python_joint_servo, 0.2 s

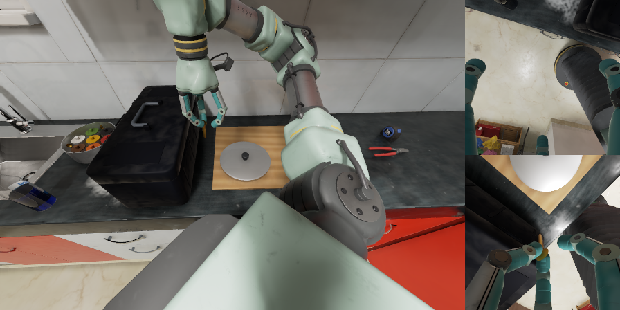R joints 109 54 -72 120 -121 147 50, 363 -261 305, 0 0 -100, -81 58 0, 16, tips 0 -9 147, 26 15 146, -7 5 147. L joints 135 23 -112 63 -104 136 -103, 521 192 436, 0 0 -100, 0 -100 0, 142, tips 0 82 147, 71 -41 147, -71 -41 147. Torso joints 355. Base. Head -48 48. Camera 79 -59 548, 45 -50 -74, -74 -67 0
right.servo_j([1.904, 0.942, -1.252, 2.103, -2.108, 2.557, 0.880])
right.gripper.move(0.016)
right.move_thumb(0.000, -0.009, 0.147)
right.move_index(0.026, 0.015, 0.146)
right.move_middle(-0.007, 0.005, 0.147)
left.servo_j([2.355, 0.399, -1.949, 1.099, -1.808, 2.372, -1.802])
left.gripper.move(0.142)
left.move_thumb(0.000, 0.082, 0.147)
left.move_index(0.071, -0.041, 0.147)
left.move_middle(-0.071, -0.041, 0.147)
torso.move(0.355)
base.move(0.000, 0.000, 0.000)
head.move(-0.836, 0.837)

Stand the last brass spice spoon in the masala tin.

right.servo_j([1.912, 0.912, -1.251, 2.084, -2.108, 2.564, 0.895])
right.gripper.move(0.001)
right.move_thumb(0.000, -0.001, 0.144)
right.move_middle(0.002, -0.004, 0.141)
left.servo_j([2.355, 0.400, -1.949, 1.100, -1.808, 2.372, -1.801])
